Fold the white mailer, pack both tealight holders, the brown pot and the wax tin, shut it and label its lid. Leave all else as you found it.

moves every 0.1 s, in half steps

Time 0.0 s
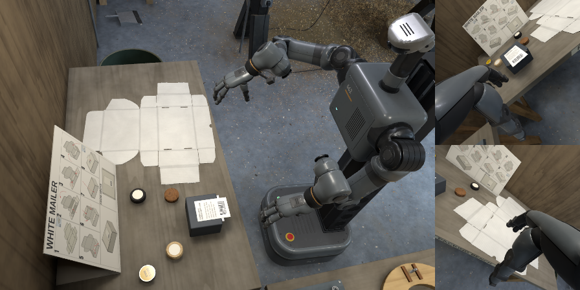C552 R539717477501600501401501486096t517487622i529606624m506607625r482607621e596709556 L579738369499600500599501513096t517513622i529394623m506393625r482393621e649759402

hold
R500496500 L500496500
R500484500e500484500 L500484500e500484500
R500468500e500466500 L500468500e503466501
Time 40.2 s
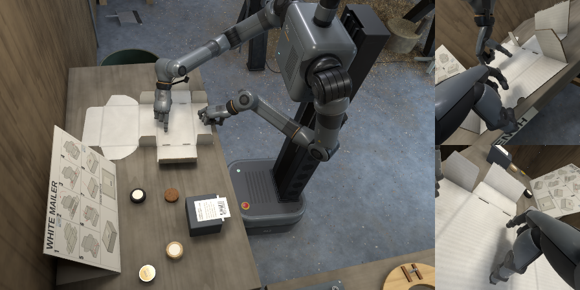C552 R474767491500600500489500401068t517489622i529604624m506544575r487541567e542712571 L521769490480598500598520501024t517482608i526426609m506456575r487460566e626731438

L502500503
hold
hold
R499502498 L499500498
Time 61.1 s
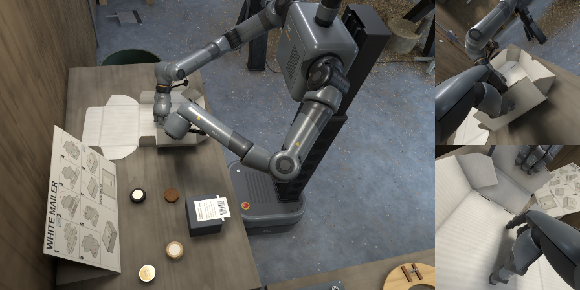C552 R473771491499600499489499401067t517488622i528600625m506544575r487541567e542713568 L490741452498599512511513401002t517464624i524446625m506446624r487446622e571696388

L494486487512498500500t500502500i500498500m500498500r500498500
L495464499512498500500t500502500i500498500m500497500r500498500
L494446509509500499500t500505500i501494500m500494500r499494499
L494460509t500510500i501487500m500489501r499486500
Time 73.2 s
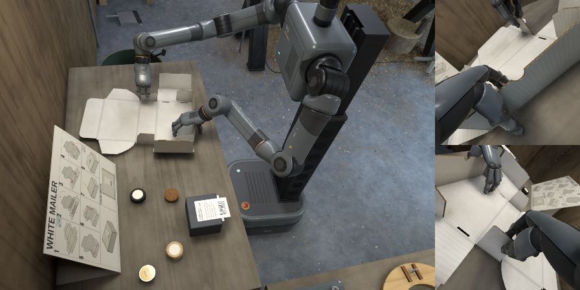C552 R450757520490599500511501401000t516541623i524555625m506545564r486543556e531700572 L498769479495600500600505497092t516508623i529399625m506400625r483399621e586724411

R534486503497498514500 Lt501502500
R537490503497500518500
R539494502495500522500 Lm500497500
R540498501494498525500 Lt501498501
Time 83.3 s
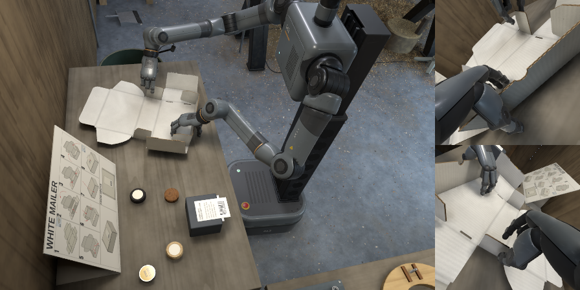C552 R456756527494600501491500400016t516523624i526569625m506544575r487541566e539703582 L497770477497600499598503480088t518503623i529399625m506399624r482398621e584721406

R497518499
Lm500499500
hold
hold
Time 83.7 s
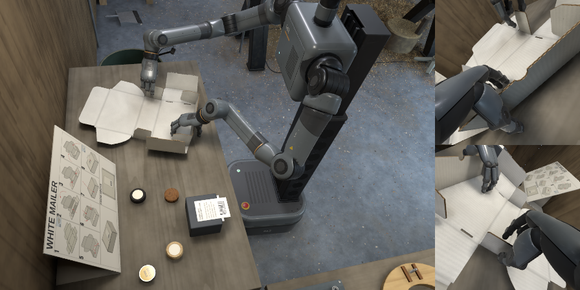C552 R455758527493600501491500400016t516523624i526569625m506544575r487541566e539704581 L497770477497600499598503480088t518503623i529399625m506398624r482398621e584721406

hold
R501500502
R503500501
Lm500500501
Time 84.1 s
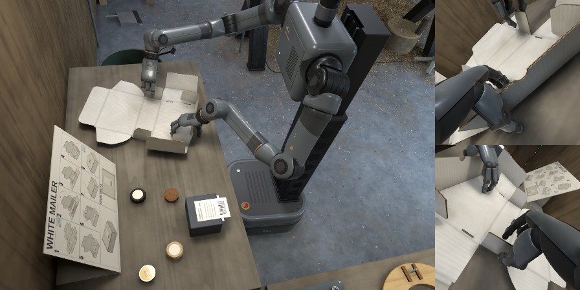C552 R456758527493600501491500400016t516523624i526569625m506544575r487541566e540704582 L497770477497600499598503480088t518503623i529399625m506398624r482398621e584721406

hold
R500500500
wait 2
Rt500505500i499494500
hold
Rt500505500i499494500
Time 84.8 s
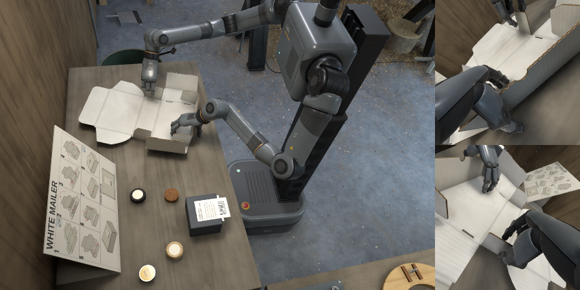C552 R456758527493600501491500400011t517526624i525565625m506544575r487541566e540704582 L497770477497600499598503480088t518503623i529399625m506398625r482398621e584721406

Rt500504500i499494500
Rt500504500i499494500
Rt500504500i499494500
Rt500505500i499493500
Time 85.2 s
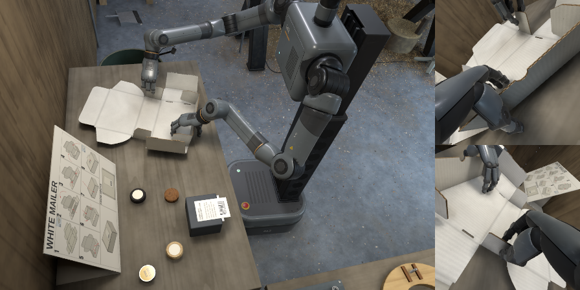C552 R456758527493600501491500400003t517531624i524558625m506544575r487541566e540704582 L497770477497600499598503480088t518503623i529399625m506398625r482398621e584721406

Rt500505500i499493500
Rt500505500i499494499
Rt500505500
Rt501503499i500496498
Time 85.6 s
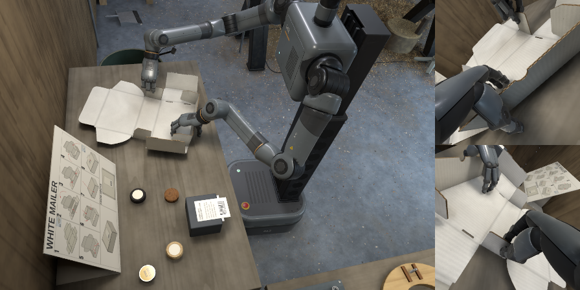C552 R456758527493600501491500400000t516536624i524552625m506544575r487541566e540704582 L497770477497600499598503480088t518503623i529399625m506398625r482398621e584721406

Rt501509497i499490496m500500498r500500499
Rt502514494i499483493m500500497r500500497 Lm500500499
Rt502516494i499482492
Rt502516494m500500497r500500497
Rm500500497r500500497
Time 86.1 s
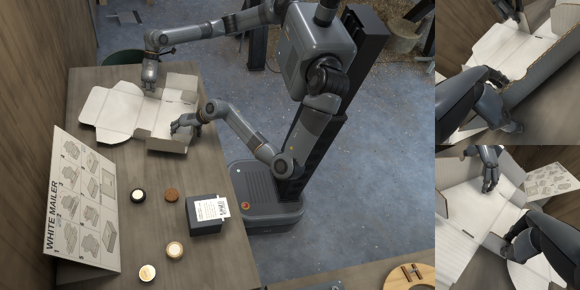C552 R456758527493600501491500400000t517536623i524550625m506544572r487541563e540704582 L497770477497600499598503480088t518503623i529399625m506397624r482398621e584721406

Rm500500497 Lm500502501
Rm500500497r500500497
hold
Rm500500497r500501497
Lm500502501
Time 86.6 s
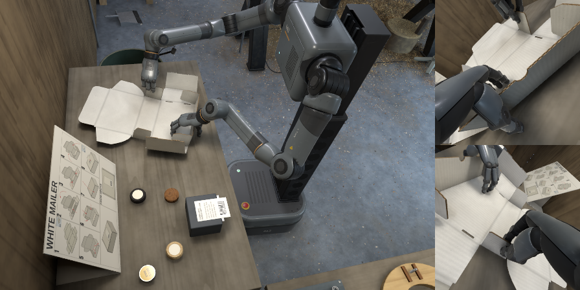C552 R456758527493600501491500400000t516536623i524550625m506544567r487541559e540704582 L497770477497600499598503480088t518503623i529399625m506398624r482398621e584721406

Rt502517494m500500497r500501498
hold
Lm500502501
Rm500501499r500501499
hold
Lm500503500
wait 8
Lm500503501
hold
hold
R499500498500498500500
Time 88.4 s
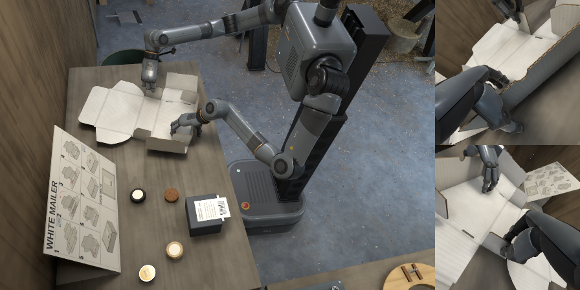C552 R456758527493600501491500400000t516536623i524550625m506545564r486543556e540704582 L497770477497600499598503480088t518503623i529399625m506398625r482398621e584721406

R495500496500496500500 L500508500501496497500
R489500493500492500500 L501510502501492497500
R481500488500488500500 L500514504500490496500m500503500
R476500484500486500500 L501516506498488497500
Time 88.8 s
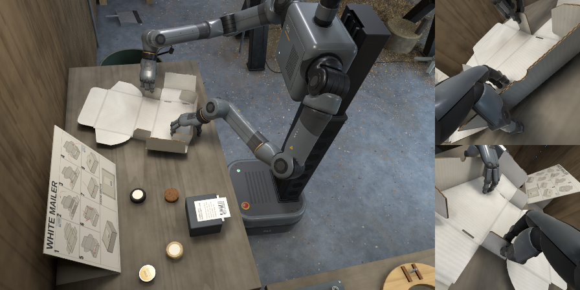C552 R454758526493600500496500400000t516536623i524550625m506545564r486543556e537703579 L497770478496600500599504484088t518503623i529399625m506397624r482398621e585722408

R475500482500486500500 L502518508500484496500
R476500484500486500500 L504518507500484496500m500505501
R479500485500486500500 L504518507500486496500
R483500487500488500500 L504518507500488496500
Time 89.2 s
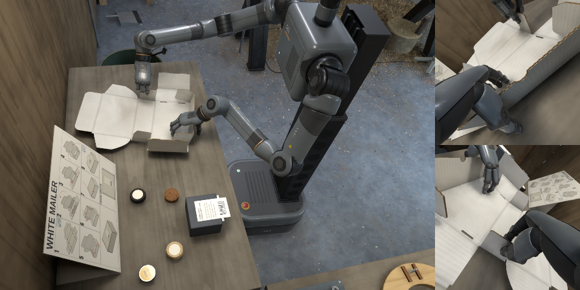C552 R449758522493600499506500400000t516536623i524550625m506545564r486543556e530698571 L497770479496600499600504494090t515504623i529399625m506396624r482398621e585724412

R487500489500490500500 L503518505500490496500t504500501m500508502
R490500492 L505516504500492496500
R495500496500496500500 Lt504499501m500509502
Lt503499500m500510501
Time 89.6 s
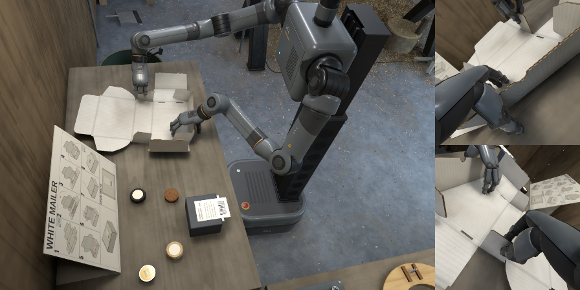C552 R447758521493600499511500401000t516536623i524550625m506545564r486543556e528696567 L497770480496600499600504499091t516505623i529399625m506395624r482398621e585725414

Lt503499500m500511501
R497500499 Lt504499500
Lm500512502
hold
